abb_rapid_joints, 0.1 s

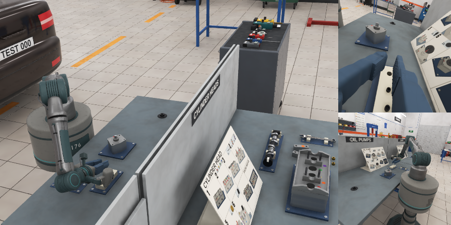R joints 28 65 75 42 103 27, 532 -83 91, -32 90 -29, 94 33 -1, 16. Torso joints 207. Base. Camera 1766 -833 1076, -65 60 -46, 70 72 -4
MoveAbsJ [27.8,65.0,75.3,41.6,103.1,26.7], vmax, fine, tool0;
g_MoveTo 16.3;
Set_torso [207.2];
Set_base [0.0,0.0,0.0];

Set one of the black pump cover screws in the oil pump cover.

MoveAbsJ [30.5,70.6,69.6,48.2,107.9,30.8], vmax, fine, tool0;
Set_base [0.1,0.0,0.0];
